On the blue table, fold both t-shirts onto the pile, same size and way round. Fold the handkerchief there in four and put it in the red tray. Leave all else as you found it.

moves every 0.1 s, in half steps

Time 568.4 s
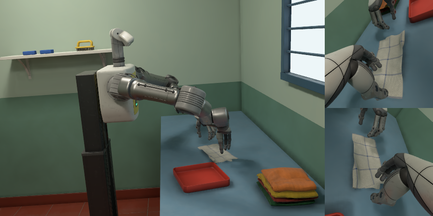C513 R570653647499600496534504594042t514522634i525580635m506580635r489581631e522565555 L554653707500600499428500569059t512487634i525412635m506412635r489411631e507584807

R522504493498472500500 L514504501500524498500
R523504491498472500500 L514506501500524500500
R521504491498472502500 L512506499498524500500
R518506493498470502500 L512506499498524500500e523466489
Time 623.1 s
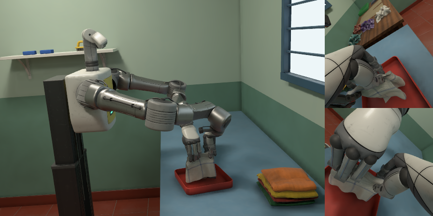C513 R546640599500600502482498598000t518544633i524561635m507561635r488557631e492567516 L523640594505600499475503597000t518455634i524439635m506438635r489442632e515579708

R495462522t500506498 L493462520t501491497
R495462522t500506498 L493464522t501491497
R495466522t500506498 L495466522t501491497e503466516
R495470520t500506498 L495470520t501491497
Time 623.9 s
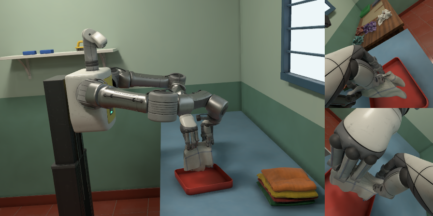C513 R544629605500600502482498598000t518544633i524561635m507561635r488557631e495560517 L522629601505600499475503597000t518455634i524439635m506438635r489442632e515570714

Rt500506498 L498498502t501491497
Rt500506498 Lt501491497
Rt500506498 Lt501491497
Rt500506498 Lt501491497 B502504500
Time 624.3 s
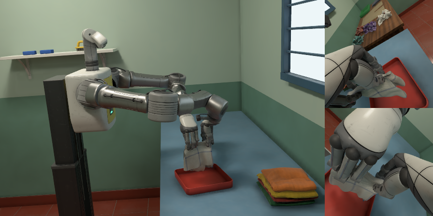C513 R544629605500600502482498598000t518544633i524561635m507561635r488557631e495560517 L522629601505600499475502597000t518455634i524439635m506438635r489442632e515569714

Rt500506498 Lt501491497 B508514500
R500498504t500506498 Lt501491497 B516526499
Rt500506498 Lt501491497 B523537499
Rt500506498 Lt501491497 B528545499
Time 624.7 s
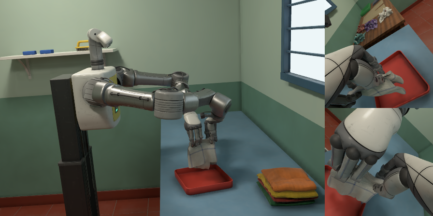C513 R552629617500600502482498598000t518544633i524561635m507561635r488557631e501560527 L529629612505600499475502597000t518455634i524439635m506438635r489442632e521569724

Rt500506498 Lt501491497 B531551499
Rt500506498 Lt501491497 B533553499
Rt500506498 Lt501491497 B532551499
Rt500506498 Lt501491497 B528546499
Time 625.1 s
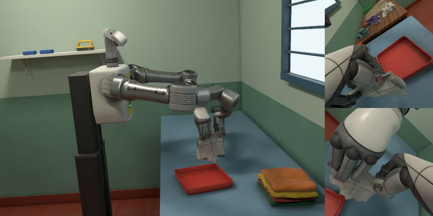C513 R566629639500600502483498598000t518544633i524561635m507561635r488557631e514560548 L543629634505600499475503597000t518455634i524439635m506438635r489442632e535569745

Rt500506498 Lt501491497 B523538500
Rt500506498 Lt501491497 B517528500
Rt500506498 Lt501491497 B510516500
Rt500506498 Lt501491497
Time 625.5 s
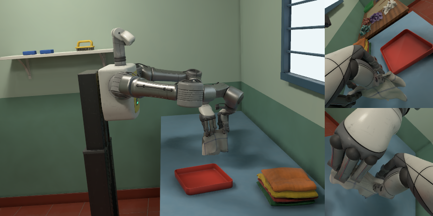C513 R572629650500600501483499598000t518544633i524561635m507561635r488557631e521560560 L550629645505600498475503597000t518455634i524439635m506438635r489442632e543570757

Rt500506498 Lt501491497
Rt500506498 Lt501491497
Rt500506498 Lt501491497
Rt500506498 L502500506500500500500t501491497
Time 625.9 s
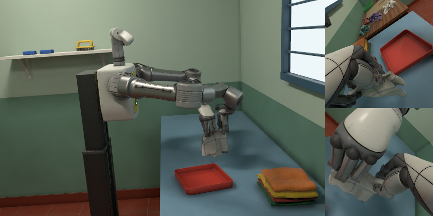C513 R571629648500600502483498598000t518544633i524561635m507561635r488557631e521560560 L549629643505600499475502597000t518455634i524439635m506438635r489442632e543569757

Rt500506498 Lt501491497
Rt500506498 Lt501491497
Rt500506498 Lt501491497
Rt500506498 Lt501491497
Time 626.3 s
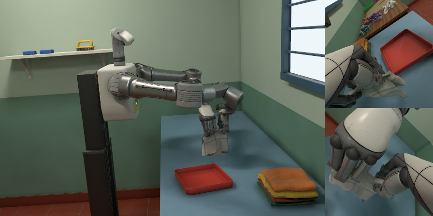C513 R572629648500600502483498598000t518544633i524561635m507561635r488557631e521560561 L549629644505600499475502597000t518455634i524439635m506438635r489442632e543569757

Rt500506498 Lt501491497
Rt500506498 Lt501491497
Rt500506498 Lt501491497
Rt500506498 Lt501491497
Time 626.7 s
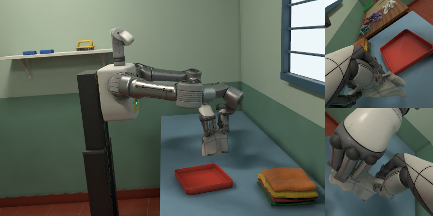C513 R572629648500600502483498598000t518544633i524561635m507561635r488557631e521560561 L549629644505600499475502597000t518455634i524439635m506438635r489442632e543569757

Rt500506498 Lt501491497
Rt500506498 Lt501491497
Rt500506498 Lt501491497
Rt500506498 Lt501491497
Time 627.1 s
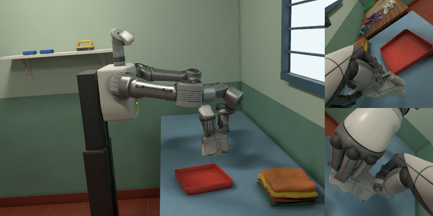C513 R572629648500600502483498598000t518544633i524561635m507561635r488557631e521560561 L549629644505600499475502597000t518455634i524439635m506438635r489442632e543569757

Rt500506498 Lt501491497
Rt500506498 Lt501491497
Rt500506498 Lt501491497
Rt500506498 Lt501491497
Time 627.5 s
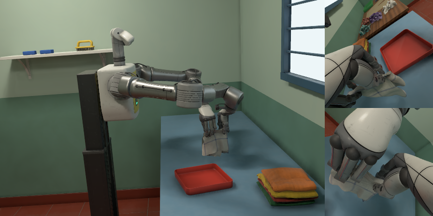C513 R572629648500600502483498598000t518544633i524561635m507561635r488557631e521560561 L549629644505600499475502597000t518455634i524439635m506438635r489442632e543569757

Rt500506498 Lt501491497
Rt500506498 Lt501491497
Rt500506498 Lt501491497
R498498508t500506498 L500498506t500493498i500503499m500502499r500499500
R497496518t500506498 L501498516t498506500i500494500m500493500r500490501
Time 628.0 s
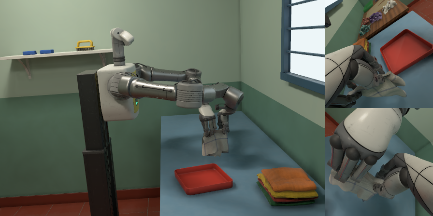C513 R572629649500600502483498598000t518544633i524561635m507561635r488557631e521560561 L549629644505600499475502597000t518455634i525439635m506438635r489442632e543569757

R498494530t500506498 L502496530t496520501i500482501m500484500r500484500
R499490544t500506498 L505494542500502500500t496527501i500478501m500484500r500480500
R501486554500502500500t500506498 L507490553m500484500r500486499
R503484558t500506498 L507486556500502500500r500488499
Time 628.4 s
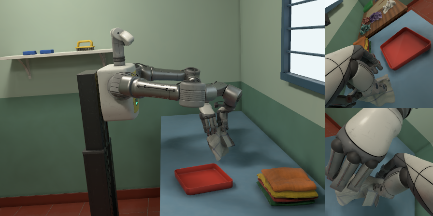C513 R572627657500600502483498599000t518545633i524561635m507561634r488557631e525560565 L551628652505600499476502597042t514478635i525419636m507421635r489422632e542567765

R505482556500502500500t500506498 L505482556m500495500
R505478552t500506498e528492540 L503478552500502500500r500496500
R505478546500502500500t500506498e524490535 L501476548
R506476538t500506498e520492531 L498474542500502500500
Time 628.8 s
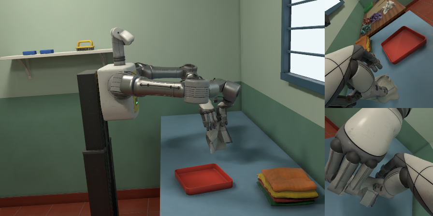C513 R573623668499600501484499599000t518545633i524561635m507561634r488557631e530558573 L552624663506600498477503597050t513482634i525417636m507416635r489416631e539562776

R506476530500502498500t500506498e518492529 L496468536
R511470525500504498500t500506498 L494458530502498504500
R513468519500506500500t500506498 L490452525504494506500
R515466515498506500500t500506498 L487448521504492508500
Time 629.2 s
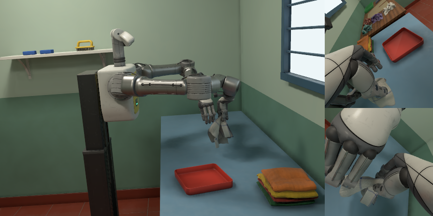C513 R576618673500600501487499599000t518545633i524561635m507561634r488557631e533555577 L551616670503600499476502597050t513482634i525417636m507416635r489416631e536555782

R511470513498508500500t500506498 L487458523502490506500t500502500i500498500m500498500r500498500e491458517
R505474512498510498500t500506498 L494478528500490504500t499505500i500495500m500495500r500495500
R499478512500512498500t500506498 L500494534500488502500
R497484510500514500500t500506498 L502504540500488502500
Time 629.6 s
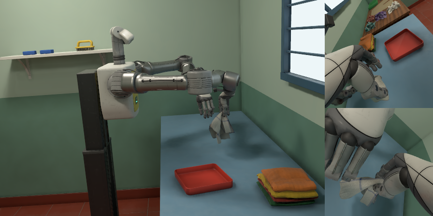C513 R577612676500600500494500600000t518545633i524561635m507561634r488557631e534551579 L549610676500600499469501595057t513486635i525413636m507412635r489412631e533549788

R500480508500514500500t500506498 L505500546500486500500
R498482508500514500500t500506498 L505500548502486500500
R498482508500514498500t500506498 L507500553502488500500
R500484508500514500500t500506498 L509502555500488500500
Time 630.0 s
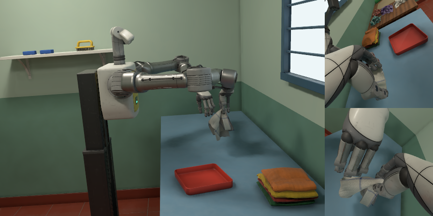C513 R578609678500600500505500600000t518545633i524561635m507561634r488557631e533548578 L551611686500600500459500591059t512487634i525412636m507411635r489411631e528549796

R498486508500514500500t500506498 L511502559500486500500
R498486508500514500500t500506498r500499500 L512502561500486500500
R498486506500514500500t500506498i500495498 L510502561500488500500
R498486506502514500500t500506498 L510502561502488500500
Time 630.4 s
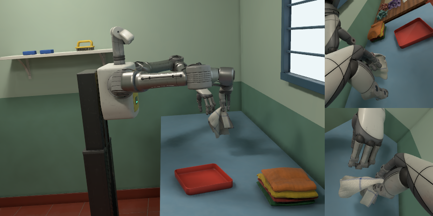C513 R578606679500600500515500599000t518545633i524561635m507561634r488557631e533545578 L554611699500600499451501587059t512487634i525412636m507411635r489411631e519549807

R498488508502514498500t500506498 L510504561502486500500
R498488508500514498500t500506498 L508504561500486500500
R498488508500514500500t500506498 L508504561500488500500
R497488510500514500500t500506498 L509502559502488500500
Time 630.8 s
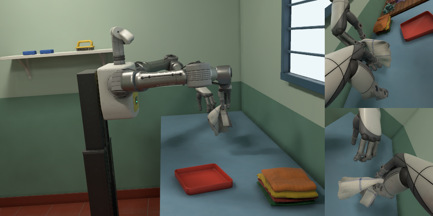C513 R578604681500600500525500597000t518545633i525560635m507561634r488556631e533543578 L556613712500600499443500582059t512487634i525412636m507411635r489411631e510548815

R498490508500512500500t500506498 L505502546502490500500
Rt500506498 L501500522
Rt500506498 L498498504500498498500
R498500498t500506498 Le502496496
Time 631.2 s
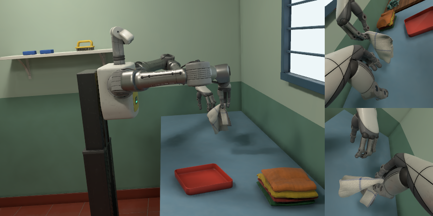C513 R578603683500600500530500595000t518545633i525560635m507561634r488556631e533543579 L557613719500600500439500579059t512487634i525412636m507411635r489411631e505547818

Rt500506498e502500506
Rt500506498
Rt500506498
Rt500506498
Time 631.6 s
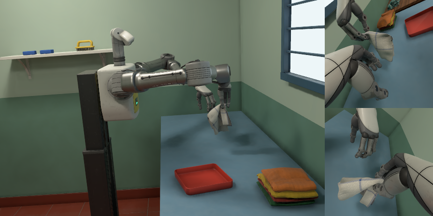C513 R578603683500600500530500595000t518545633i525560635m507561634r488556631e533542579 L557613719500600500439500579059t512487634i525412636m507411635r489411631e505546818

Rt500506498
Rt500506498
R498500496t500506498 L498500496
Rt500506498 L498498494
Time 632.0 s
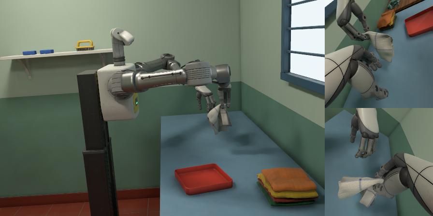C513 R578603682500600500530500595000t518545633i525560635m507561634r488556631e533542579 L557613718500600500439500579059t512487634i525412636m507411635r489411631e505546818

Rt500506498 L498498496
Rt500506498
Rt500506498
R496498498500502500500t500506498 L498498500i500499500
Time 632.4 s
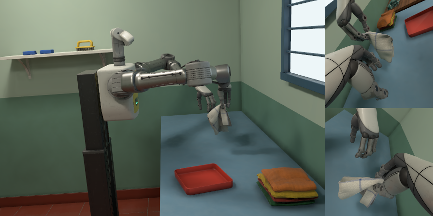C513 R578603682500600500530500595000t518545633i525560635m507561634r488556631e533542579 L557613718500600500439500579059t512487634i525412636m507411635r489411631e505546818

R496494502500508500500t500506498 L499500518500494500500t499504500i500496500m500496500r500496500
R495488510500516500500t500506498 L502502538502486500500t499507500i500493500m500493500r500493500
R495486516500520500500t500506498 L501502554500482500500
R495488520500522498500t500506498 L501504558500482500500
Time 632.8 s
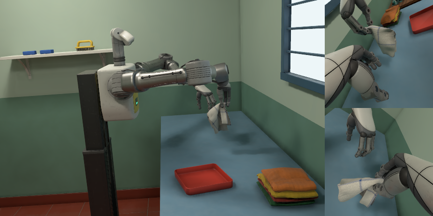C513 R578601684500600500540500592000t518545633i525560635m507561634r488556631e533541580 L557613725500600500433500574071t511493635i525406636m507406635r489405631e500546821

R493490522500522498500t500506498 L503506558500482500500
R493490524500520500500t500506498 L503508556500482500500
R493490524500520500500t500506498 L503508556502482500500
R492488526500522500500t500506498 L503508556502480500500
